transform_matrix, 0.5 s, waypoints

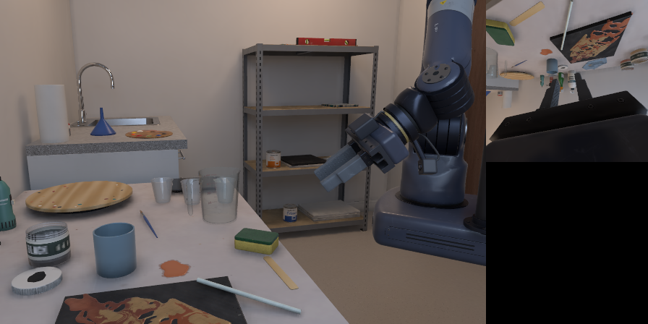R 186 431 238, 70 35 -63, -57 80 -18, 32. Camera -12 1022 390, 51 -84 -20, -86 -52 -1
matrix: -0.438 -0.569 0.696 0.186 -0.485 0.801 0.350 0.431 -0.757 -0.185 -0.627 0.238; gripper: 0.032

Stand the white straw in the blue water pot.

matrix: -0.566 -0.219 0.795 0.252 -0.125 0.976 0.180 0.475 -0.815 0.003 -0.579 0.068
